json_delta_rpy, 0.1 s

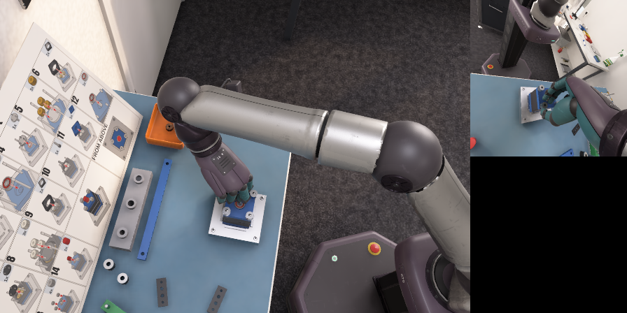R 473 -277 116, 1 1 -100, -54 84 0, 17, tips 15 31 124, 24 63 125, 7 63 126, -10 41 66, -21 39 59. Base. Camera 584 14 925, -15 -40 -91, -97 24 6

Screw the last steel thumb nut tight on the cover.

{"arm": {"position": {"x": -0.2, "y": 0.0, "z": -0.4}}}
